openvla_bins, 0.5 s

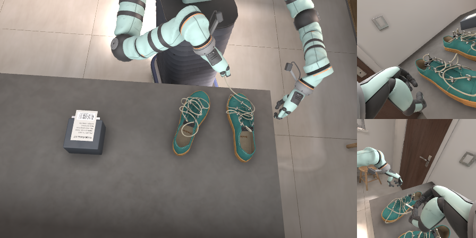R 141 -156 885, 28 12 95, 48 84 -24, 0, tips 14 32 91, 16 43 93, 5 38 53. L 354 -26 1026, -36 36 86, 32 -82 47, 7, tips 14 -25 91, 15 -54 92, 5 -36 62. Base. Camera 1014, 6 -39 -92

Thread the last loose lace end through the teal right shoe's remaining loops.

126 161 169 118 143 150 2 128 128 128 128 128 128 128 128 128 106 127 124 99 124 111 24 128 128 128 128 128 128 128 128 128 128 128 128
